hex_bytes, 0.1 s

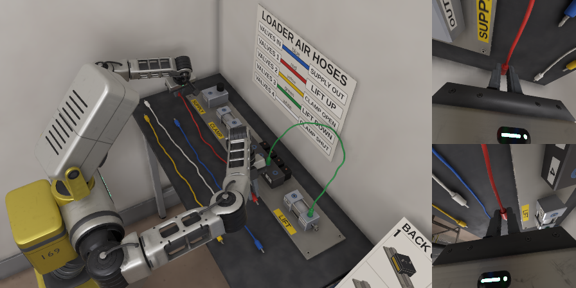R 112 1024 741, 22 91 -36, 91 -6 41, 14. L -162 1025 1258, -17 91 39, -86 5 -51, 14. Base. Camera 1947, 0 73 69, 100 1 0

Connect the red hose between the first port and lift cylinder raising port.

7898147967DC8AD89AFEE84480174F81A8B7781FFF800800800
